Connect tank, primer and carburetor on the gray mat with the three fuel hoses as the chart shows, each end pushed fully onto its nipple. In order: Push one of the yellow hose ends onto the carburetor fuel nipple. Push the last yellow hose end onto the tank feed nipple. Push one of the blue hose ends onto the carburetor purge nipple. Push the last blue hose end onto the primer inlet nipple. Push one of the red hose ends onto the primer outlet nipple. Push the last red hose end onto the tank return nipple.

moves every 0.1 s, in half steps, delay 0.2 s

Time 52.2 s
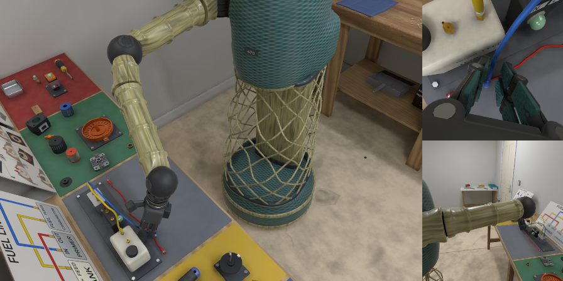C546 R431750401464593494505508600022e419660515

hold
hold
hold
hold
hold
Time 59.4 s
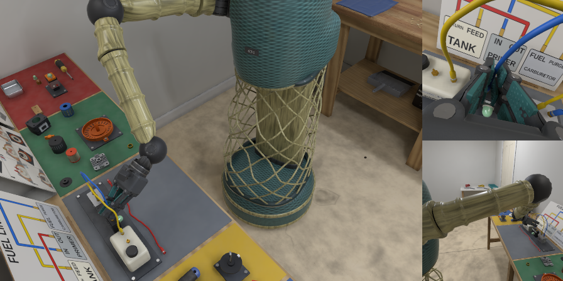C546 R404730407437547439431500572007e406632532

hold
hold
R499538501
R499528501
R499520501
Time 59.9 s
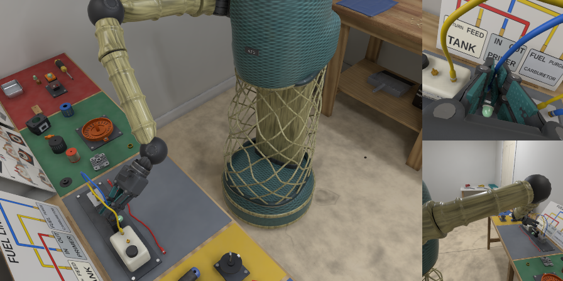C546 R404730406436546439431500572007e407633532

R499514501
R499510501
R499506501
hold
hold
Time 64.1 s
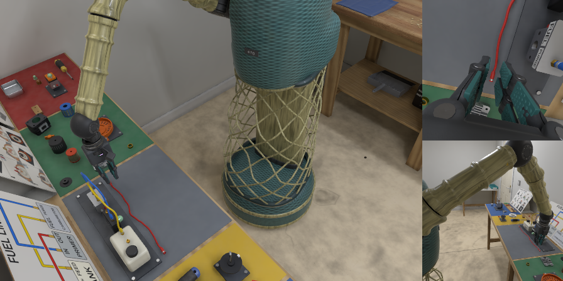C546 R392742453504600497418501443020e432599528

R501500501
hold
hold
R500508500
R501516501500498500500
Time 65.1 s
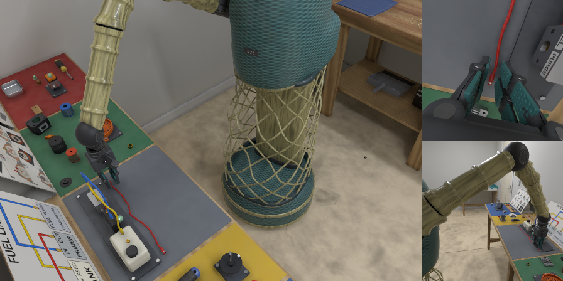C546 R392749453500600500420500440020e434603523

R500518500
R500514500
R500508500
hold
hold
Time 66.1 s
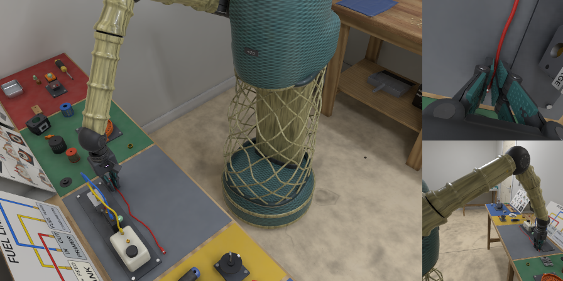C546 R392754454500600500420500440008e433606522

hold
R501492501
R506478503499500501500
R510462508485500508500
R512456513468500518500
R516458521455500525500
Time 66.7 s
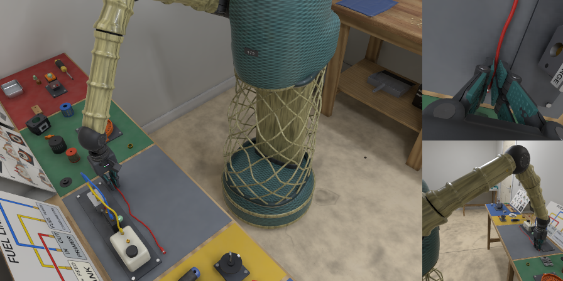C546 R392752454500600500420499440008e434604523

R519464521452500527500
R522470521452502527500
R526476525451502526500
R528476528449504524500e509480513
R527478530449508522500e497496506
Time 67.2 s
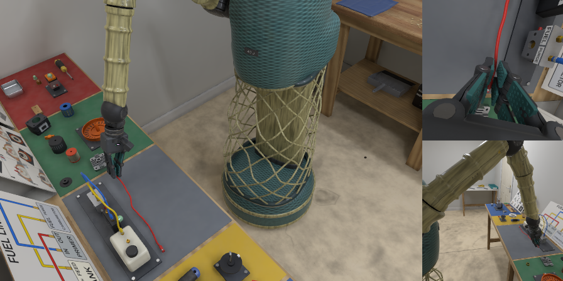C546 R397742459478590462424460449008e441586532

R525480528448514514500e476512506
R523482525449518506500e451526512
R517482522446520500500e433538518
R514484522446520497500e420552519
R513486520446518494500e414564518
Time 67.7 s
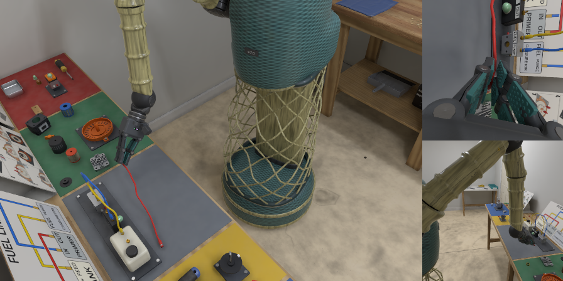C546 R404736467459559430430431483008e437586535

R509484516445514493500e416574517
R502484511442512493500
R497486508444510491500
R489484502446508484500
R476482492450506475500
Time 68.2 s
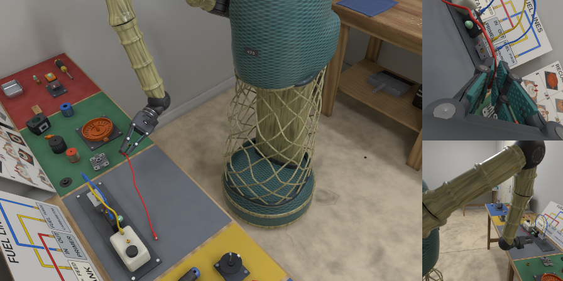C546 R407731472449522417427438528008e416602540

R465480483458502465500
R459482475465500459500
R456490467472500458500e446524568
R456498454476500462500
R462504434483498472500
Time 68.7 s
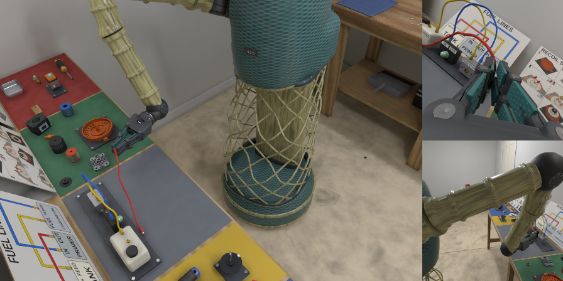C546 R400726470446500416418476552008e399615552

R477506415
R498506405
R518502403501500499500
R530502405
R539504408
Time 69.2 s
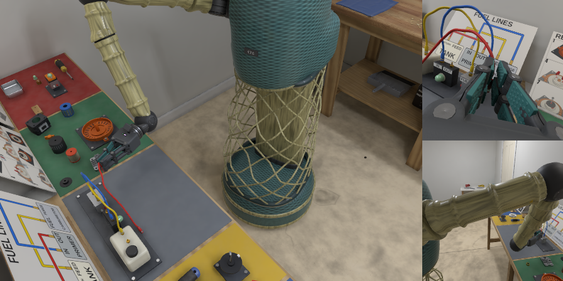C546 R393727451447500415415500553008e396622552

R534504407e534520442
R525506405e533528444
R511506414e528526453
R499508436
R495504462
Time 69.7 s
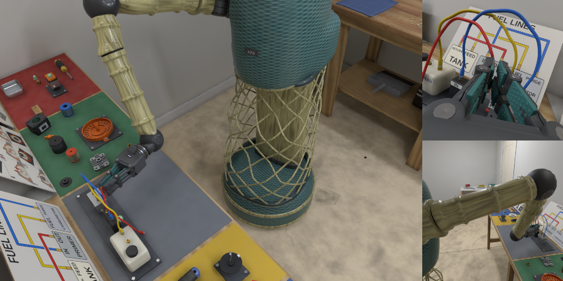C546 R401727426446500416416500554008e405627536

hold
R500500497
hold
hold
R501502499
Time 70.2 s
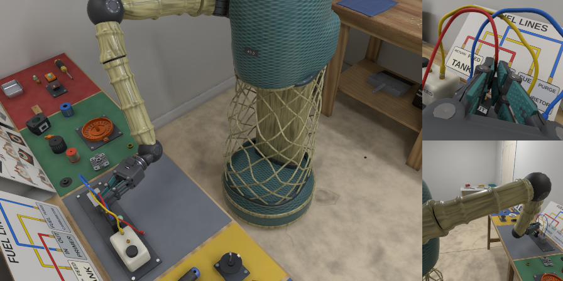C546 R400728417447500415415500553008e408630532

R501506499
R502510496
R500512497
R500510500
R501510499
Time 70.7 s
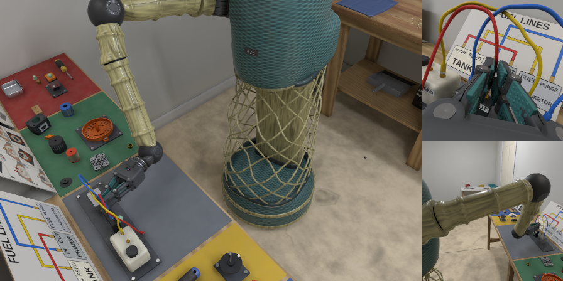C546 R400730416447500415415500553008e408631531

R501512499
R501516499
R500520497
R500524497
R500528497
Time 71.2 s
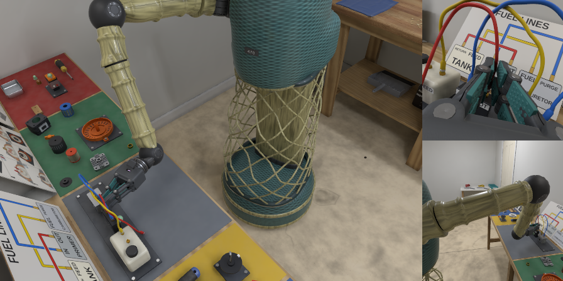C546 R400731416447499416416500553008e408633530

R500532497
R500534497
R500538497
R500536497
R500540497
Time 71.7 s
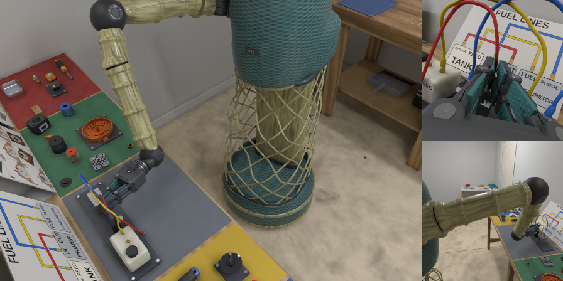C546 R400732417446497416416500554008e408635529

R497506494500500500500
hold
hold
hold
R497506494
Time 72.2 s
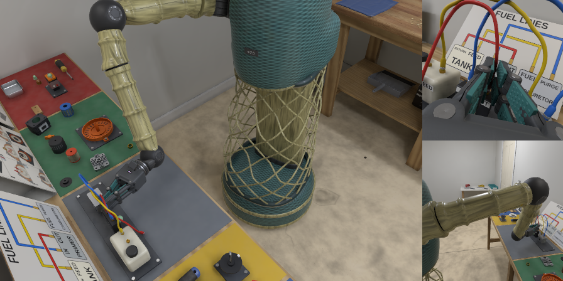C546 R400732417446497416416500554008e409635529

hold
hold
R497504494
R497498494
R497496494
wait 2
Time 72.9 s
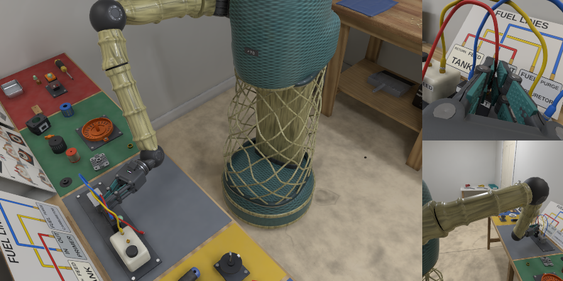C546 R400732416446497416416500554008e409635529

R500500500500500500500
hold
hold
hold
R501500499500500500516
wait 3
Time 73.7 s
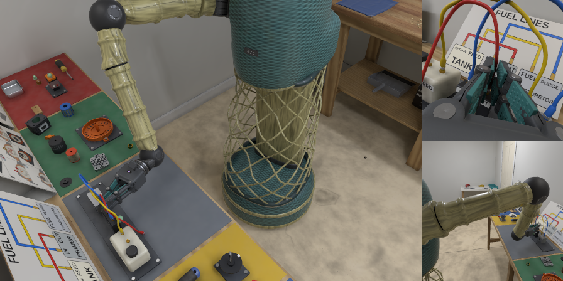C546 R400732416446497416416500554009e409635529

R501500501
R509498510
R520496519
R541494522501504499500
R561494517504510496500
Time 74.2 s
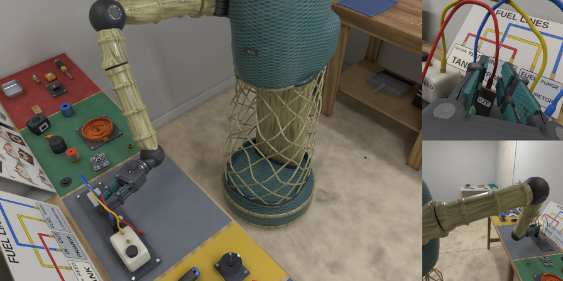C546 R401732417446497416416500554024e409634529

R571496501507516493500
R572494481510520493500
R567494464510520493500
R562496452510520491500e545510457
R551498443510522491500e543518458
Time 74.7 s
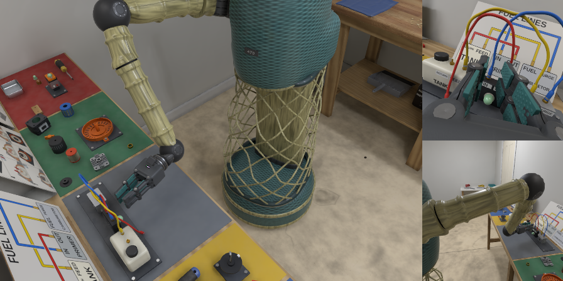C546 R416731419438504422422501562024e415631524

R537498440510522491500
R518500449509516492500
R502500463504508496500
R495502483
R496502496500500500500
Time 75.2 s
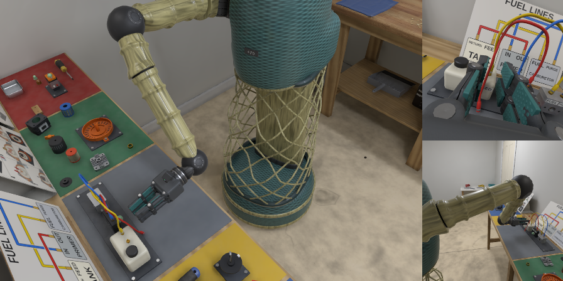C546 R428730404425516436435500576024e427635513

hold
hold
hold
hold
hold
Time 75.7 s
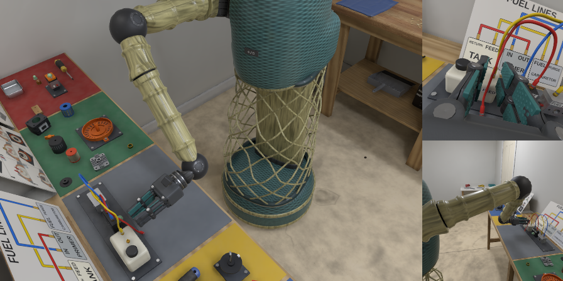C546 R427731402424517437436500577024e428636512

R500498500
hold
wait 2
R493502495
R486504491
R479506486
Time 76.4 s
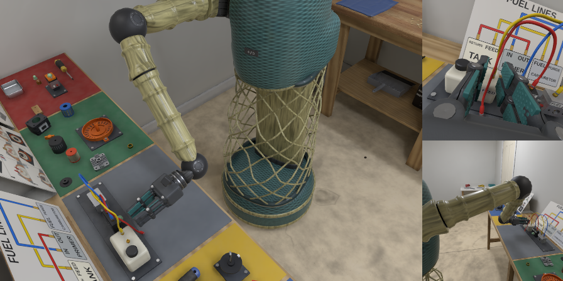C546 R427731402425517437436500577024e428636512

R480506483
R484506488
R489504491
R493502495
hold
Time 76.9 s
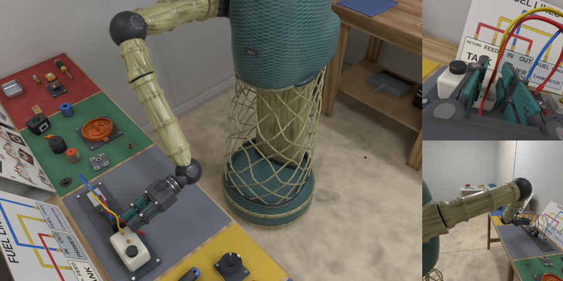C546 R422732399424517437436500577024e427638512

hold
hold
hold
R500498500500502500482
hold
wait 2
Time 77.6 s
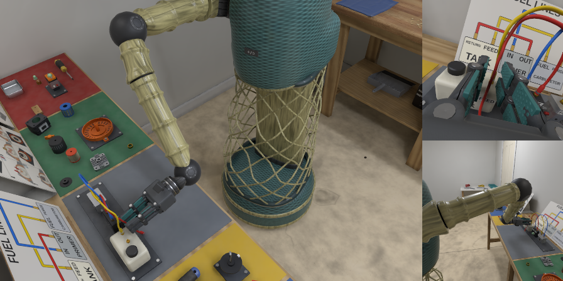C546 R421732398424517437436500577019e427639512

hold
hold
R503500500
R510496505
R521492511
R535488517501508499500
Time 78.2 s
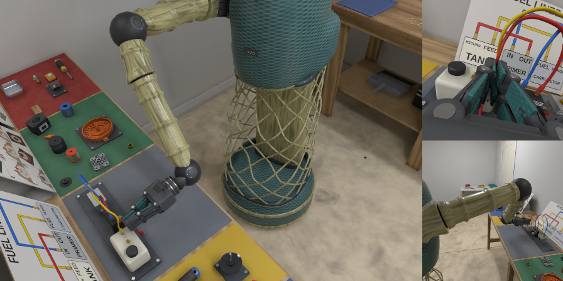C546 R422732398424517437436500577005e427639511

R544488519501516499500e521504484
R551492518501520499500
R551500518501522499500
R550504517500526500500
R550508517500526500500
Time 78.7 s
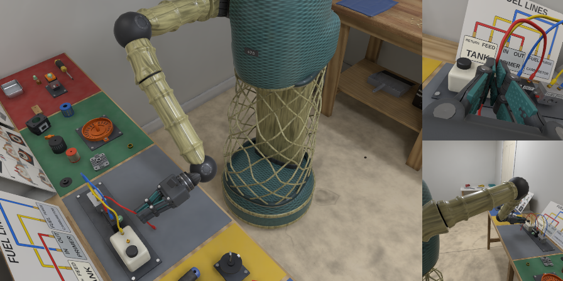C546 R433730403418519446446500584005e431638509

R537510515501518499500
R524510511500510500500
R508506506
R504502502
hold
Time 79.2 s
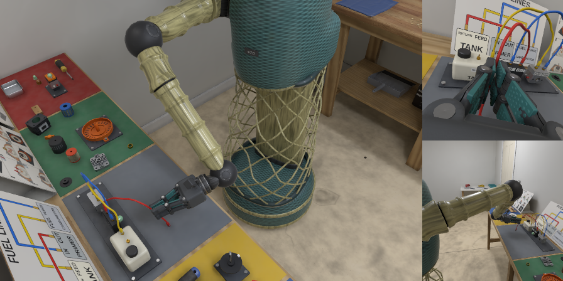C546 R442732407410519461460500592005e440643503

hold
R500502500500500500517
hold
hold
hold
